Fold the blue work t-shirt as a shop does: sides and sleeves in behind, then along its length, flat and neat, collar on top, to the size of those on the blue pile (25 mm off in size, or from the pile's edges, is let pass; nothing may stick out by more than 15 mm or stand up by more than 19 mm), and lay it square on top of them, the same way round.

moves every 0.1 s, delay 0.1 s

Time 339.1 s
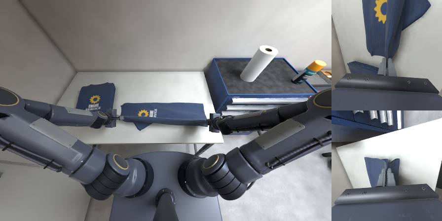C557 R574675337502584555496555416004e607559284 L417675344503584555495555416004e397556283 E500557

R499521473503500500500e556570468 L499520472503500499500
R500521474503500499500e558590446 L500519475503500500500
R501518478503500499500e546599430 L499517478503500500500
R501514482503501500500e525597423 L499515483503500500500
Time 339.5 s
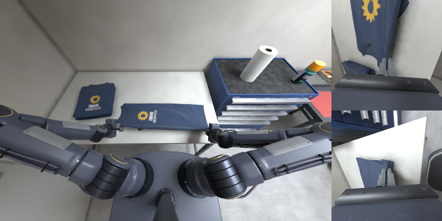C557 R573684326502582558497558418004e629586272 L417684333503581558496558419004e385566279 E500557

R500512486503501500500e507591424 L498512487503500500500
R499510490503500500500e492581431 L498510490
R500505495502500499500e490552455 L499505494501499500500
Re494523482 L500502498501499500500
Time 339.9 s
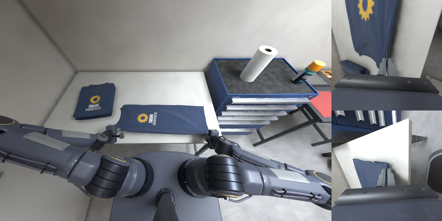C557 R573690320502579561496561421004e634624242 L416690328503579561496561421004e379575276 E500557

hold
L499500500
hold
hold
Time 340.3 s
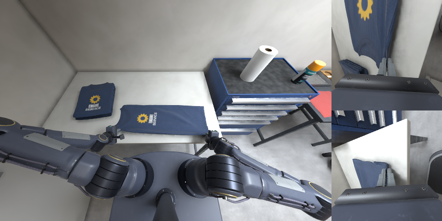C557 R573690320503579561497561421004e632629237 L416690327503579561497562421004e378576276 E500557

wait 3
R500500498499500500500 L500500498499500500500
R500500496497500500500 L500500496498500500500
R500500495495500500500 L500500495497500500500
R500500495494500500500 L499500494496500501500
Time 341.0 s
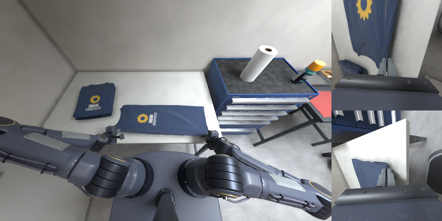C557 R573690319503580560497560420004e633628238 L416690327503580560497560420004e379576276 E500557

R500500495493500501500 L499500493496500501500
R500500494493500501500 L500500493496500500500
R500500495494500500500 L500500494496500500500
R500500496496500500500 L500500496497500500500
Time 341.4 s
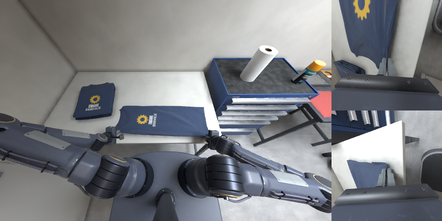C557 R573690317502585552496552415004e634622243 L416690324502583556496556417004e381573277 E500557

L500500497
R501500498
hold
hold
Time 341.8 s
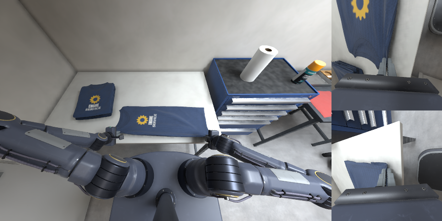C557 R573690317502587549496549413004e635620245 L416690323503585553496553415004e382571278 E500557

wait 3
R500499499500500500517 L499499500500500500516
hold
hold
L500500499
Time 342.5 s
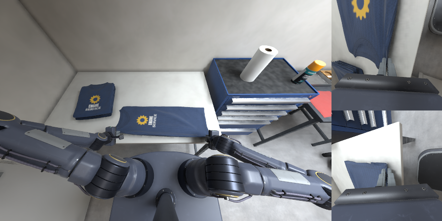C557 R573690316502587549496549413011e635620245 L416690323503585553496553415004e382571278 E500557

hold
hold
R501499499498500500500 L499498498498500500500
R503496496494500500500 L497495496494500501500
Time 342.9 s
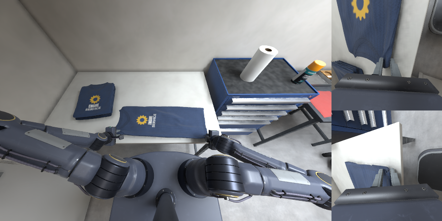C557 R573690316502587549496549413021e635620245 L416690323502585553496553415020e382571278 E500557

R506491494491500500500 L495491494491500501500
R507486493489500500500 L494487492489500500503
R506483493488500501506 L493483492488500500506
R505481495489500501500 L494481495488500501500
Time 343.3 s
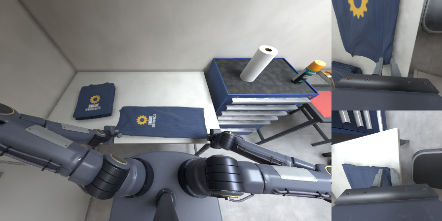C557 R575687314502592538496539408021e635608249 L414687321502590543496543410020e390561280 E500557

R503481498489500501508e493463512 L497481498489500501508
R501483504490499500500 L499484501492499500500
R498486510492498500503 L500489502495499500500
R496485516492497500500 L501492501495498500500
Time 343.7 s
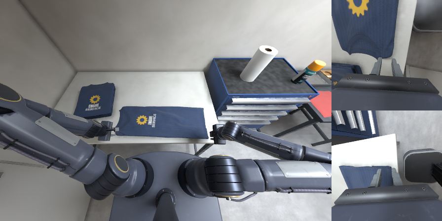C557 R577680314501597523496523403029e632592255 L413680320501596529496529404028e406548283 E500557

R496483520491496500505 L501491502495497500504
R495484524489495500500 L502489504494496500500
R493487527489494500504e494503540 L504489504493496499503
R490491530492490500500 L506488506493496500500
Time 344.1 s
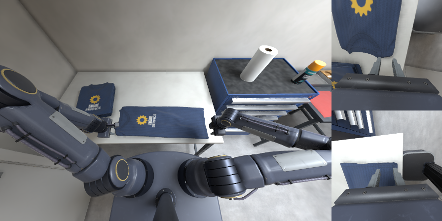C557 R575673322501599511502511401037e629587268 L413676321501598522500522402032e418544287 E500557

R488495532496486500505 L507487506492495500506
R487498533498483500500 L508487507493494500500
R486499533499483500504e490513535 L509487507495493500506
R483498534500482500500e488515536 L512488508496492499500
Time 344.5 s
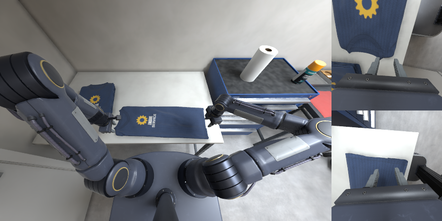C557 R571671335500600502520502402045e626590283 L416671324500599512507512401041e433541291 E500557

R482498533500483499504e486513535 L514489509497491499505
R481499531500483499500e484511534 L516490509497491499500
R481499527500485500503e483509530 L516491509498492499504
R482499525500487500500e484509526 L516492508498493500500e525500504
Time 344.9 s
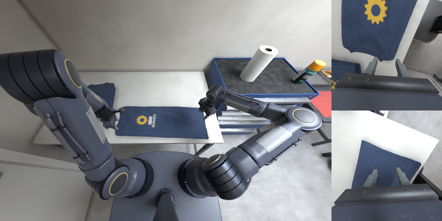C557 R563671349500600501544501410053e621596298 L422666328500600507520507402052e443539292 E500557

R484499522500488500500e485509523 L515494507498493500500
R486499518500490500500 L514494507498494500500
R489499514500492500500 L511496505499496499500
R493499507 L506497502500498499500
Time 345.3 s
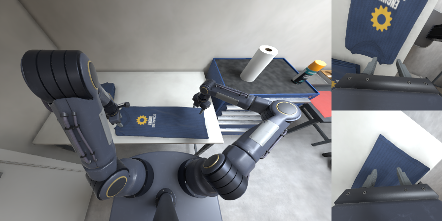C557 R556671359500600500559500419056e614599307 L428663331499600504530504405056e452540293 E500557

R496499502500498499500 L502499500500499500503
hold
hold
hold
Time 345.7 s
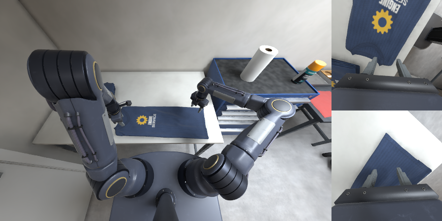C557 R555671361500600500562499422056e612599310 L430663332499600503532503405056e454540293 E500557

R500499499
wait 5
L499500499
hold
hold
hold
hold
L500500499
L502500499499499500500
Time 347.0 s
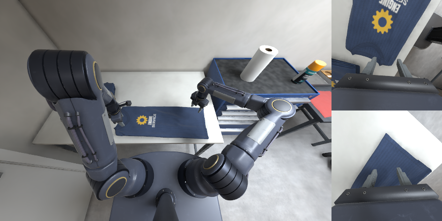C557 R555671361500600500562500422056e612599310 L430663332499600503531503405059e454540293 E500557

L503501498499497500500e500501503
L505502498499496500500e498501503
L506504498498495500500e499502503
L508505497497494501500e501503504
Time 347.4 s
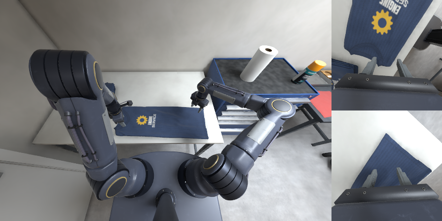C557 R555671361500600500562500422056e612599310 L432664332499600502535502406059e454540293 E500557

L510505497497493502500e501502504
L511505497497492502500e501502505
L512506496497491502500e501503505
L513506497498490502500e501503505
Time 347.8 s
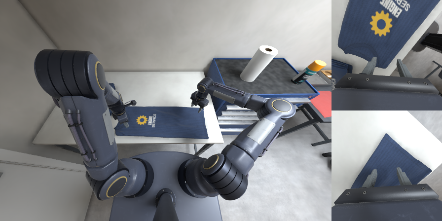C557 R555671361500600500562500422056e612599310 L436666331497600497545499411059e454541295 E500557

L514506497498490503500e501503506
L516507497498489503500e501504507
L517507497499488503500e500504507
L518507497499487503500e500504507
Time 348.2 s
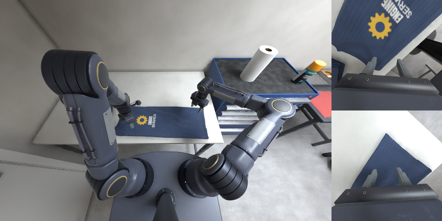C557 R555671361500600500562500422056e612599310 L442670330493600493558498419059e455542297 E500557

L519507497500487504500e500505507
L520507498501487504500e500505507
L521507499502487503500e500505507
L521506500502486503500e500505508
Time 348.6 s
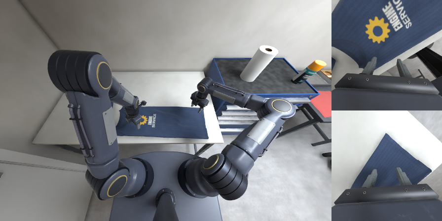C557 R555671361500600500562500422056e612599310 L451673330489599492572502431059e455544299 E500557

L523506500503486502500e500505508
L524505499504486502500e500505508
L525505499505486501500e500505507
L525505500505486500500e499505507
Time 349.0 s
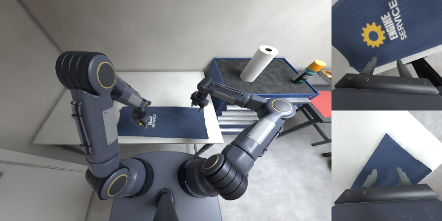C557 R555671361500600500562500422056e612599310 L460675330487599494584508447059e455546302 E500557

L525504500505486499500e499506507
L526503500505487498500e499505507
L526502499505487498500e499505507
L525501499505487497500e499505507
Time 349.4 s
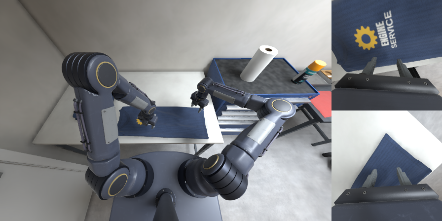C557 R555671361500600500562500422056e612599310 L471677330489599499593510464059e455548305 E500557

L525501499505488496500e499505506
L524500499504489496500e499505506
L523500498504490496500e499505505
L521499498504491496500e499504505
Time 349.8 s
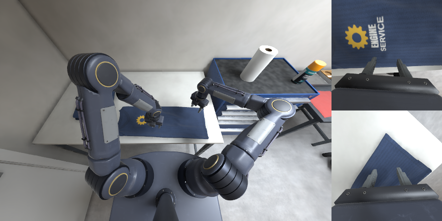C557 R555671361500600500562500422056e612599310 L482677330493600504598507481059e455549307 E500557

L518499498503492496500e499504504
L516498498502492496500e499503504
L513499498502493496500e499503503
L510499498501495497500e499502503
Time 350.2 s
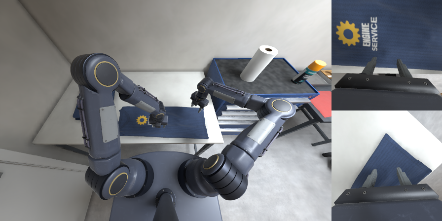C557 R555671361500600500562500422056e612599310 L490677330498600507600503493059e455551309 E500557

L508499498501497498500e499502503
L505498499501498499500e499502502
hold
hold
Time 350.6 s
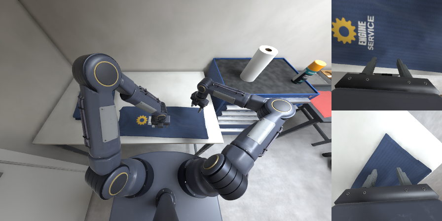C557 R555671361500600500562500422056e612599310 L493677329500600509600501497059e455551310 E500557

hold
R492499500500498500500
R485499501500496500500 L500500499
R479500501500494500500
R476500501500493500500e487505514
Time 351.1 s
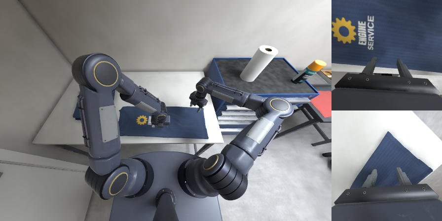C557 R552671362500600500564500423056e611599312 L493677329500600509600500497059e455551310 E500557

R472500501500492500500e485508516 L499500499
R470501502500491500500
R467501502500490501500 L499500499
R466502502500489500500 L499501499
